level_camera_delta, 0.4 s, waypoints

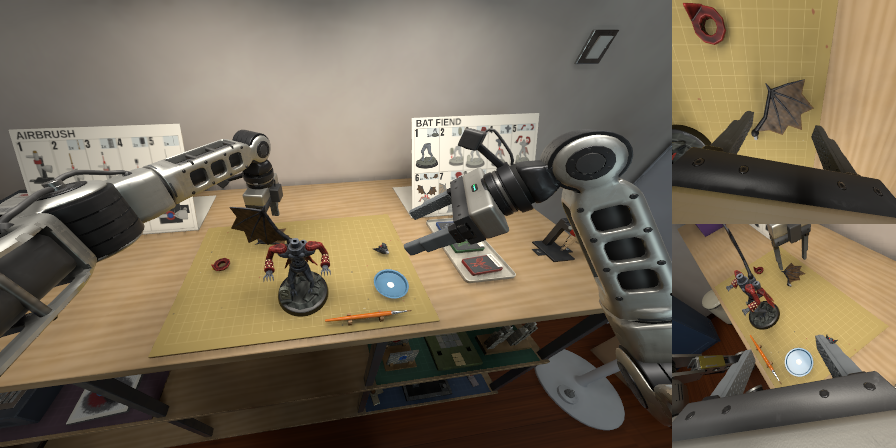R 138 255 290, -67 71 23, 33 0 94, 85. L -180 390 471, 0 100 0, 10 0 100, 82. Base. Head 0 40. Camera 453, 0 64 76, 100 0 0

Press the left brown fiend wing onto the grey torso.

R500500500 L501506500500500500500 B500500500
